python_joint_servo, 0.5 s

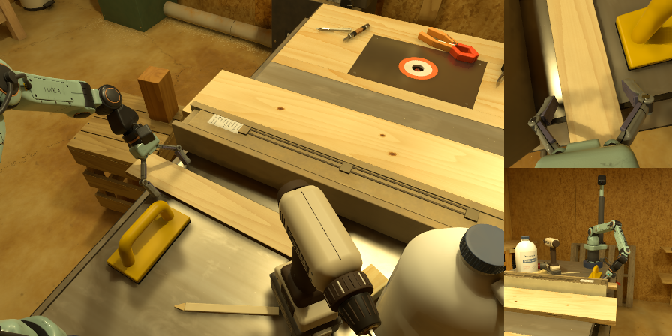R joints 1 72 -14 71 30 57 -77, 373 -192 893, -43 -43 -79, -71 71 0, 87. Camera -173 -257 1517, 64 -12 -76, -23 -97 -4
arm.servo_j([0.024, 1.262, -0.253, 1.236, 0.530, 0.999, -1.340])
arm.gripper.move(0.087)

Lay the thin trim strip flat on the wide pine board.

arm.gripper.move(0.060)
